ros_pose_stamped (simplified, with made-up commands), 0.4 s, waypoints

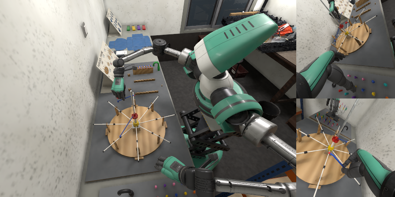R 577 -122 176, -7 7 -100, 24 97 6, 0, tips 16 41 124, 16 55 126, 7 44 68, -9 41 61, -21 40 55. L 379 349 176, 0 1 -100, -57 82 1, 96, tips 15 12 123, 21 -106 124, 4 -106 125, -12 -107 122, -28 -104 102. Base. Camera 494 516 826, -8 -68 -73, -99 14 -2
right_pose: {position: {x: 0.5772, y: -0.1220, z: 0.1765}, orientation: {x: -0.119, y: -0.992, z: -0.033, w: 0.037}}
right_gripper: {position: 0.0000}
right_thumb: {thumb_x: 0.0158, thumb_y: 0.0405, thumb_z: 0.1243}
right_index: {index_x: 0.0164, index_y: 0.0553, index_z: 0.1256}
right_middle: {middle_x: 0.0066, middle_y: 0.0440, middle_z: 0.0681}
right_ring: {ring_x: -0.0095, ring_y: 0.0410, ring_z: 0.0609}
right_little: {little_x: -0.0211, little_y: 0.0404, little_z: 0.0548}
left_pose: {position: {x: 0.3789, y: 0.3491, z: 0.1765}, orientation: {x: -0.298, y: 0.954, z: 0.004, w: 0.001}}
left_gripper: {position: 0.0960}
left_thumb: {thumb_x: 0.0151, thumb_y: 0.0120, thumb_z: 0.1231}
left_index: {index_x: 0.0211, index_y: -0.1057, index_z: 0.1242}
left_middle: {middle_x: 0.0040, middle_y: -0.1062, middle_z: 0.1253}
left_ring: {ring_x: -0.0125, ring_y: -0.1069, ring_z: 0.1216}
left_little: {little_x: -0.0281, little_y: -0.1044, little_z: 0.1022}
base: {forward: 0.0000, left: 0.0000, turn_left: 0.000}

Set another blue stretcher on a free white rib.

right_pose: {position: {x: 0.6022, y: -0.0082, z: 0.1629}, orientation: {x: -0.024, y: -0.998, z: -0.026, w: 0.044}}
right_thumb: {thumb_x: 0.0161, thumb_y: 0.0457, thumb_z: 0.1227}
right_index: {index_x: 0.0171, index_y: 0.0504, index_z: 0.1238}
right_middle: {middle_x: 0.0065, middle_y: 0.0439, middle_z: 0.0692}
right_ring: {ring_x: -0.0096, ring_y: 0.0406, ring_z: 0.0611}
right_little: {little_x: -0.0215, little_y: 0.0404, little_z: 0.0556}
left_pose: {position: {x: 0.3788, y: 0.3492, z: 0.1766}, orientation: {x: -0.304, y: 0.953, z: 0.002, w: 0.004}}
base: {forward: -0.0001, left: -0.0004, turn_left: 0.000}
